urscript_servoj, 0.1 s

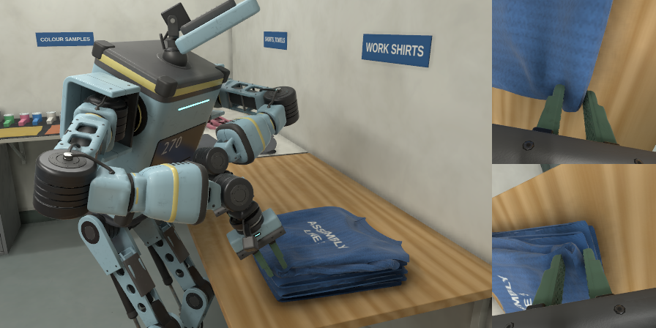R joints 99 65 -92 116 -111 53 -72, 501 -262 87, 36 28 -89, -71 -54 -46, 24. L joints 113 -16 -108 97 -106 94 -119, 356 -93 82, 35 25 -90, -72 -54 -43, 24. Torso joints 427. Base. Camera 779 -1047 588, -39 87 -30, 92 40 -1
servoj([1.7338, 1.1371, -1.5993, 2.0290, -1.9351, 0.9201, -1.2488]) # right
rq_move(199) # right
servoj([1.9802, -0.2722, -1.8888, 1.6894, -1.8489, 1.6479, -2.0706]) # left
rq_move(199) # left
set_torso([0.427])
set_base([0.000, 0.000, 0.0000])

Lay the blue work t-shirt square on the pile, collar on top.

servoj([1.7427, 1.1306, -1.5978, 2.0248, -1.9195, 0.9435, -1.2533]) # right
rq_move(190) # right
servoj([1.9814, -0.2595, -1.8785, 1.6947, -1.8417, 1.6401, -2.0809]) # left
rq_move(190) # left
set_base([0.000, 0.000, 0.0001])
